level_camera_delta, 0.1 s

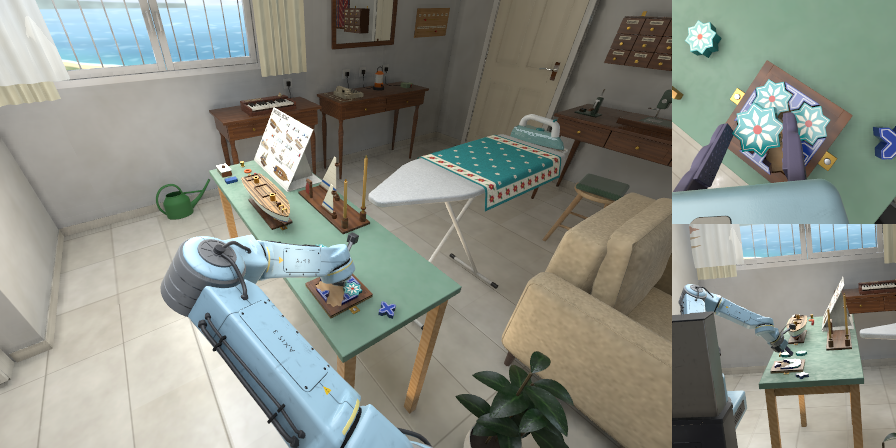R 25 649 674, 15 77 62, 97 -1 -22, 58. Base. Camera 724, 0 57 82, 100 0 0

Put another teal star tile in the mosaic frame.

R471513500500499500496 B500500500
